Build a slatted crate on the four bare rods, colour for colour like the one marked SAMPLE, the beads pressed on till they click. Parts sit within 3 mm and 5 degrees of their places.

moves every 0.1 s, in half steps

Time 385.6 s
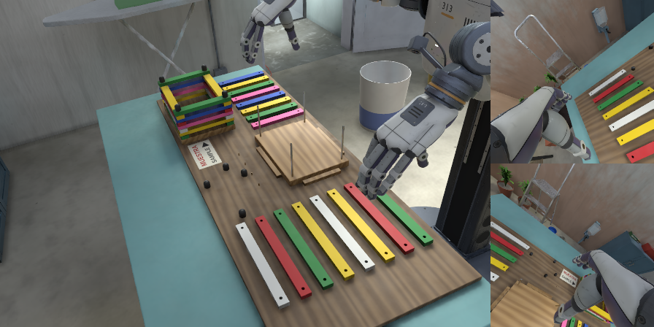C539 R506601480500600500407500463096t515488623i521606624m504606625r487607622l472604602e527585566 L549615381500600500593500537096t515512623i521394624m504394625r487393622l472396602e635612362

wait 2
Li501500500r500511501l500502501
Li502500500m501500500r500542494l502524507
Lm502500500r502564467l506554496
Li502500500r503552448l507562468
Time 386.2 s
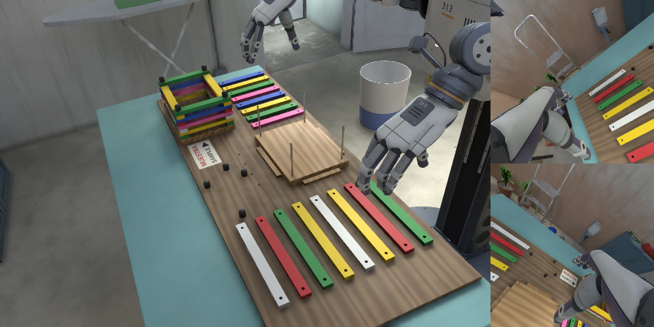C539 R506601480500600500407500463096t515488623i521606624m504606625r487607622l472604602e527585566 L549615381500600500593500537096t515512623i523395624m505394625r488436614l474422609e635612362

Lr502524453l504539454
hold
Lr500500493l500499484
Lr500500498l501500495
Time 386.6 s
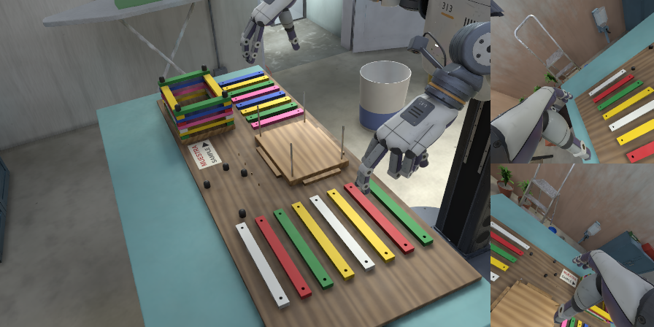C539 R506601480500600500407500463096t515488623i521606624m504606625r487607622l472604602e527585566 L549615381500600500593500537096t515512623i524395624m506394625r490460568l478461563e635612362

Lr500500498l501501497
Ri501500500r500489501l500498501 Ll501500498
Ri502500500m501500500r500458494l502476507
Rm502500500r502436467l506446496
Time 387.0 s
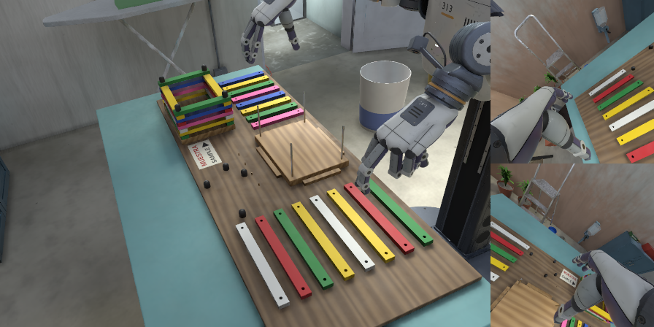C539 R506601480500600500407500463096t515488623i522605624m504606625r487591622l472598605e527585566 L549615381500600500593500537096t515512623i524395624m506394625r490460566l479461560e635612362

Rm502500500r503448447l507438468
Ri501500500r502475456l504461454
Rl502488462
hold
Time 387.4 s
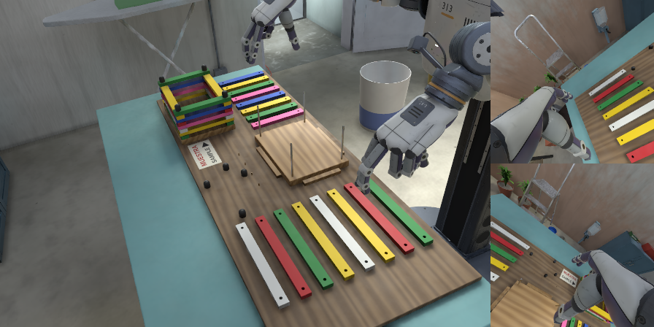C539 R506601480500600500407500463096t515488623i523605624m506606625r490539572l478538570e527585566 L549615381500600500593500537096t515512623i524395624m506394625r490460566l479461560e635612362

Rr500501495l501500494
Rr500500498l500500498
R503502496496500497500r500500498
R508506489493500495500r500500498
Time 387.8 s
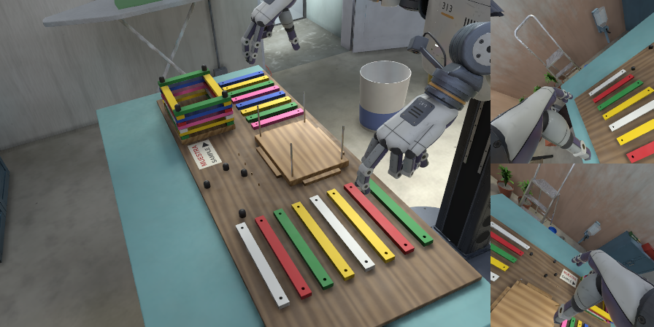C539 R506601480500600499407500463096t515488623i524605624m506606625r490539568l479539560e527586566 L549615381500600500593500537096t515512623i524395624m506394625r490460566l479461560e635612362

R515510482487500490500r500500498e501502506
R520512475482502485500r500501499e501498504
R527512469477504478500r500501499e503498510
R534516462472504472500e501504506
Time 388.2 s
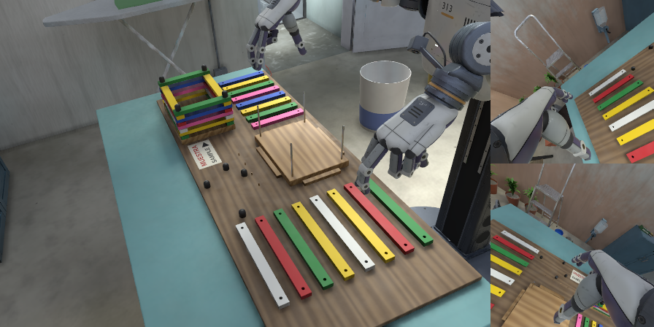C539 R509603476508599490407504463096t515488623i524605624m506606625r490540567l478539560e527586567 L549614381500600500593500537096t515512623i524395624m506394625r490460566l479461560e635612362

R542516458468506467500e502506512
R549512455463508460500e502508512
R555508451460512452500e502510512
R558500450458516443500e502510512
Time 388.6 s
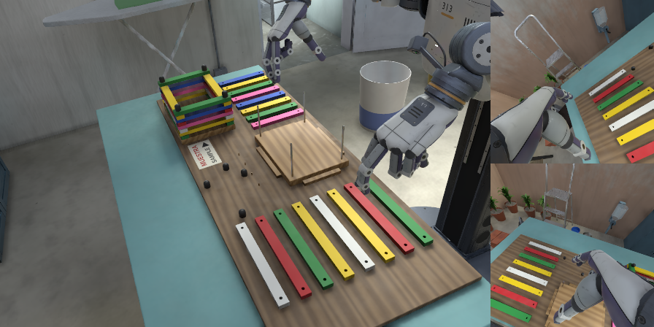C539 R520606465534587464409521466096t515488623i524605624m506606625r490540566l478539560e528587570 L549614381500600500593500537096t515512623i524395624m506394625r490460566l479461560e635612362

R562492448457520435500e503510519
R562482450456524425500e504510517
R559472454456528415500e505512521
R550462461457532407500e506512525
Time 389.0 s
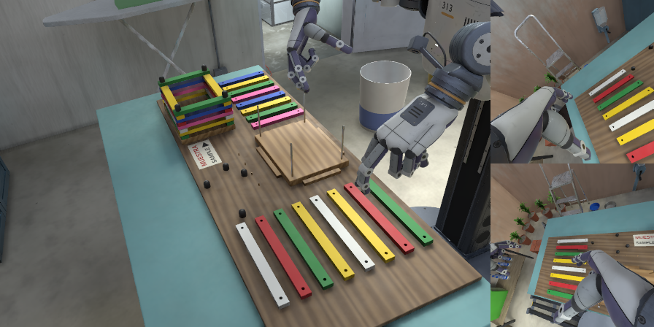C539 R534601454560548436422554468096t515488623i524605624m506606625r490540566l478539560e528589573 L549615381500600500593500537096t515512623i524395624m506394625r490460566l479461560e635612362

R537450465458536397500e507512523
R518442470462540387500e507512523
R499440478465542380500e507516523
R480438487466544372500e508512525
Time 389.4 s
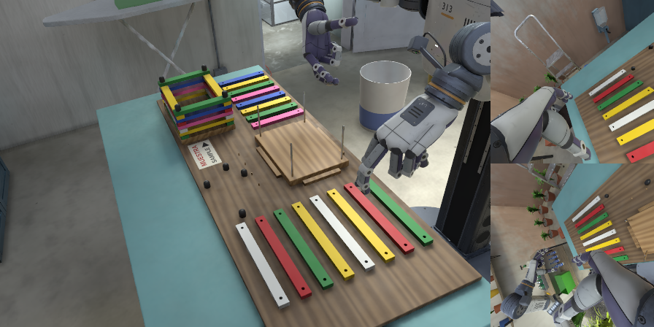C539 R538588447551484416469588464096t515488623i524605624m506606625r490540566l478539560e530591577 L549615381500600500593500537096t515512623i524395624m506394625r490460566l479461560e635613362

R462434497465542368500e509510523
R450430509463540363500e510508528
R442428524463536361500
R440428536461532361500
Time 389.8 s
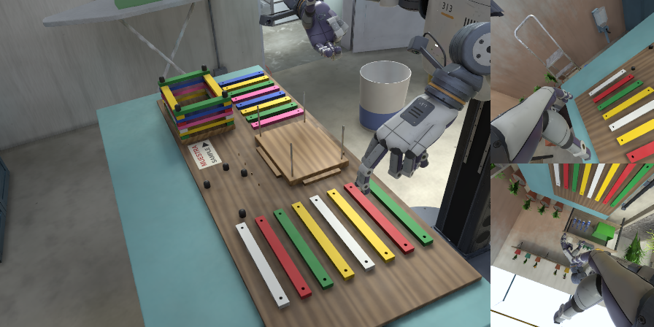C539 R529575447498445417529579446096t515488623i524605624m506606625r490540566l478539560e532592582 L549615381500600500593500537096t515512623i524395624m506394625r490460566l479461560e635613362

R441440544461530363500
R442460550461528365500
R446486555463526367500
R449512557464528370500
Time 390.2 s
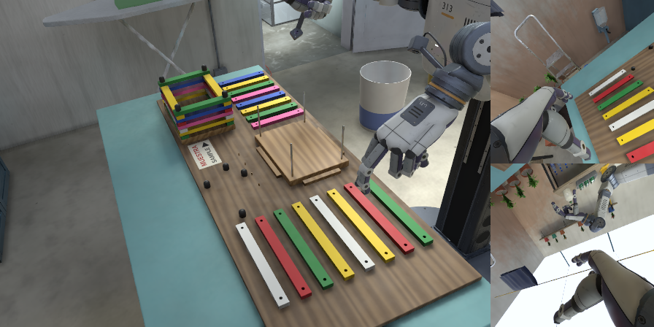C539 R513565458427466440562504422096t515488623i524605624m506606625r490540566l478539560e534591587 L549615381500600500593500537096t515512623i524395624m506394625r490460566l479461560e635612362

R459534559467528376500
R471554560471530379500e515496524
R485570561474532383500e515492522
R499578561479536392500e513492522
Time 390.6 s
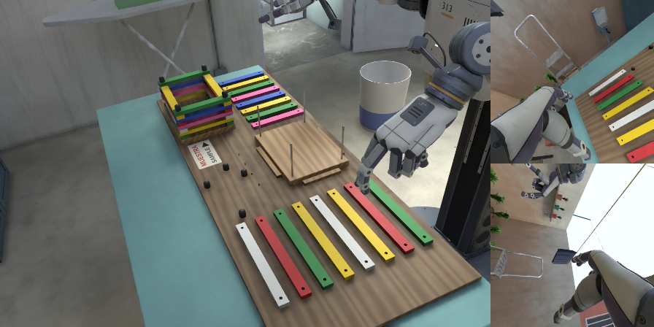C539 R506577471413527458523448418096t515488623i524605624m506606625r490540566l478539560e537591592 L549615381500600500593500537096t515512623i524395624m506394625r490460566l479461560e635612362

R514584561482538398500e511498520
R525586564487540405500e513496522
R535586566492540414500
R543582567495542421500
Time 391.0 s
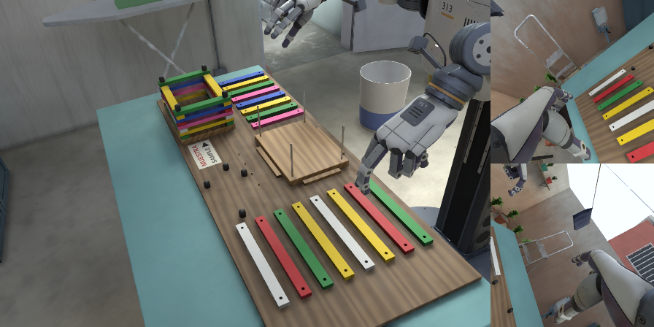C539 R511597484439574473464444425096t515488623i524605624m506606625r490540566l478539560e540591597 L549615381500600500593500537096t515512623i524395624m506394625r490460566l479461560e635613362

R549572564500540429500
R552566562503540438500
R552558560506538446500
R548550557509534455500
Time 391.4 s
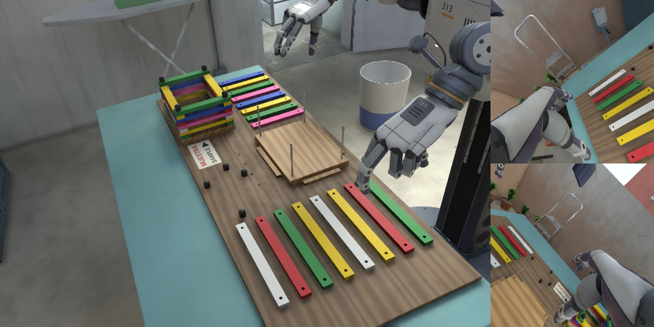C539 R522611497471595486426469441096t515488623i524605624m506606625r490540566l478539560e542591600 L549615381500600500593500537096t515512623i524395624m506394625r490460566l479461560e635613362

R547542555510530461500
R542534548511526469500
R536526542510524475500
R530520533509520479500
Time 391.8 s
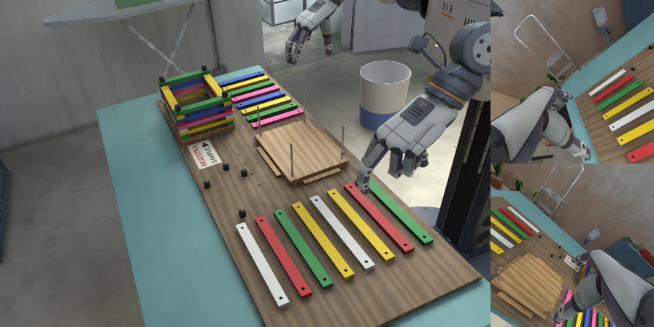C539 R532619508492600496411491456096t515488623i524605624m506606625r490540566l478539560e544591602 L549614381500600500593500537096t515512623i524395624m506394625r490460566l479461560e635613362

R523514525508514485500
R516510518506510489500
R508504511
hold
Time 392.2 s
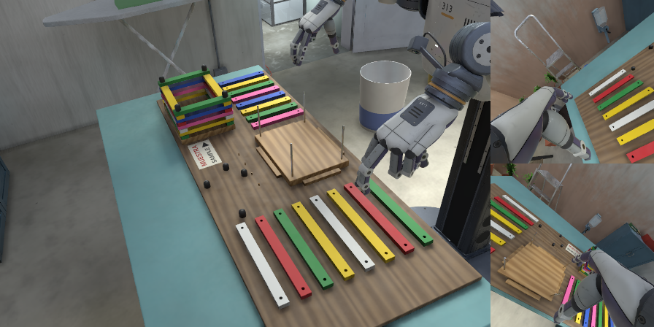C539 R536621512500600500407500462096t515488623i524605624m506606625r490540566l478539560e544591602 L549615381500600500593500537096t515512623i524395624m506394625r490460566l479461560e635613362

R500500500
hold
hold
R487496494t500502501i500497501m500498500 L493506505t500498501i500503501m500502500
R470492486t500512501i500485501m500488500 L484516510t500488501i500515501m500512500
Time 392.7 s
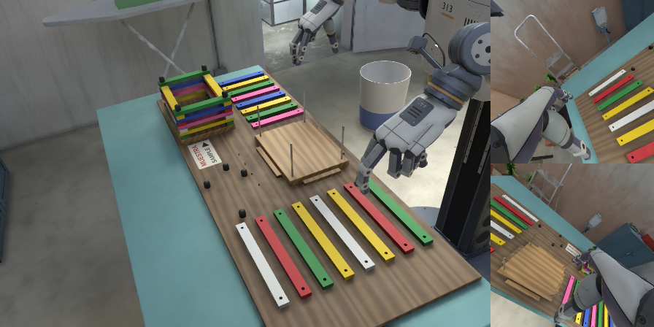C539 R534620512500600500407500462096t515489623i524604625m506605625r490540566l478539560e544591602 L549615382500600500593500537096t515511623i524396625m506395625r490460566l479461560e635613362

R441498473t500511501 L469536518t500489501
R423510463t500513501i500489500m500488500 L458554522t500486501i500511500m500512500
R411530457t500512500i500490500m500488500e475514464 L452568527t500488500i500510500m500512500
R408544454t500512500i500489500m500488500e475516464 L449574529t500488500i500511500m500512500
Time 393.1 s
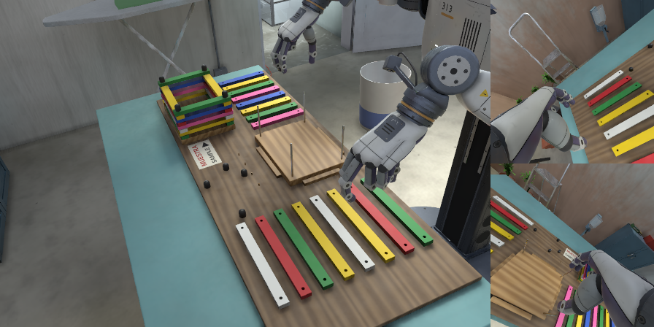C539 R519624504501600500407501462066t515506625i524586626m506588625r490540566l478539560e539592596 L541626386500600500593500537066t515494625i524414626m506412625r490460566l479461560e630617364

R404550452t500511500i500489500m500488500 L447576531t500488500i500511500m500512500
R402546452t500511500i500489500m500488500 L447576533t500489500i500511500m500512500
R402546450t500510500i500495500m500489500 L447578533t500490500i500505500m500511500
R400546449t500508500i500494500m500495500 L447580533t500493500i500506500m500505500
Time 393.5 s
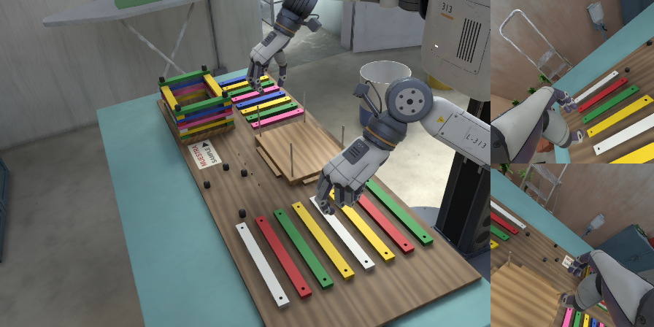C539 R500633494501600500407501462041t515518625i524575626m506574625r490540566l478539560e534597587 L530641392500600500593500537041t515481625i524425626m506426625r490460566l479461560e623625369

R404544452500500502500t500503500m500496500 L447580533t500498500m500503500
R410540455t500499500i500498500m500499500e478516444 L447578533t500501500i500502500
R428532463t500506499i500496499m500495499r500500499l501500499e483508453 L447578533t500494499i500504499m500505499r500500499l500500499
R449524474t500502500i500500499m500499500r500499500l501500500 L449576531t500499500i500501500m501500500r501500500
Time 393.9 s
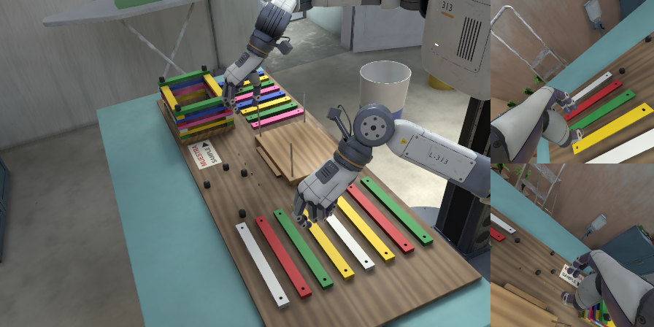C539 R484640486501600501407501462033t515522624i524571625m506571625r490540566l479539559e529600576 L519657399501600500593499537034t515478624i524429625m506429625r490460566l479461560e616631375

R473512488 L456576528t500499500i500499500m501500500r500500501
Ri500502500r500500501 L462568523i500498500r500500501
R500500500 L476554515i500499500
L489544508
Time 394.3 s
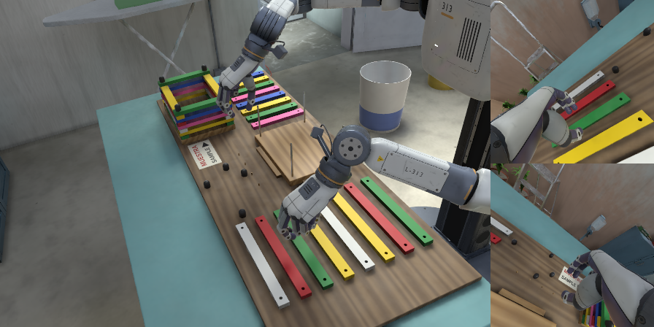C539 R482641485500600500407500462034t515522625i524572625m506571625r490540566l479539560e529601574 L513670403501600500593499537035t515478624i524428625m507428625r490460566l479461559e612637381

L496522501
Ll500500501
L500500500
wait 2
L500512500e502498498
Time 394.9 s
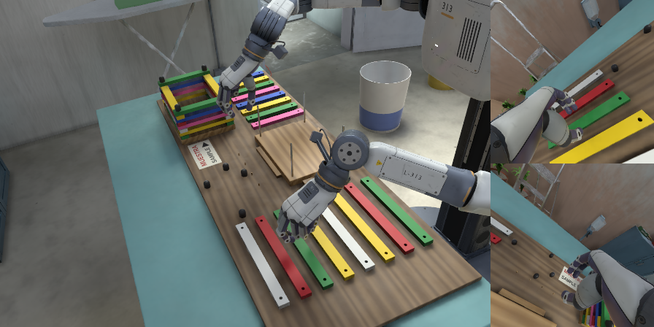C539 R482641485500600500407500462034t515522625i524572625m506571625r490540566l479539560e529601574 L512672403500600500593500537035t515478624i524428625m507428625r490460566l478461560e612639382

L502524500
L502536498500498500500
L502542498
L500538498
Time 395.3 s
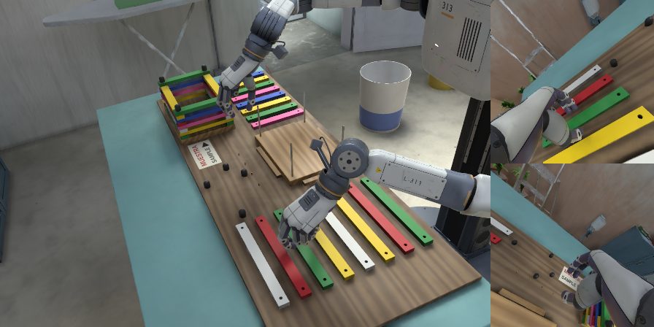C539 R482641485500600500407500462034t515522625i524572625m506571625r490540566l479539560e529601575 L513678403500600500592500538035t515478624i524428625m507428625r490460566l478461560e613640382

L500530498t500495500i500505500m500506500
L500516500m500510500
L500506502t500495500i500505500m500505500
Lt500495500i500506500m500505500
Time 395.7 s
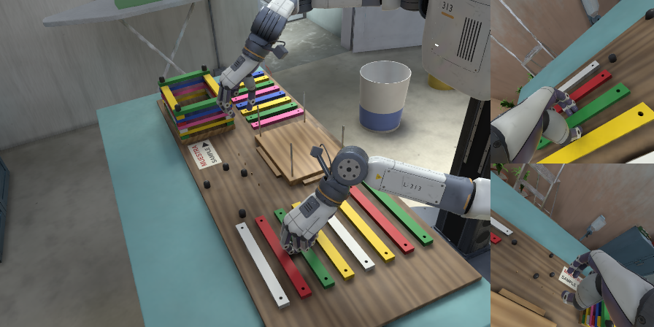C539 R482641485500600500407500462034t515522625i524572625m506571625r490540566l479539560e529601575 L513681403500600500592500538026t515475625i524433625m507436625r490460566l478461560e614642383

L498504502t500495500i500505500
Lt500494500i500504500
L498500500t501495499i500502499m499502499l500500499
L500486502t502487496i499505498m499505497r500500497l501500498
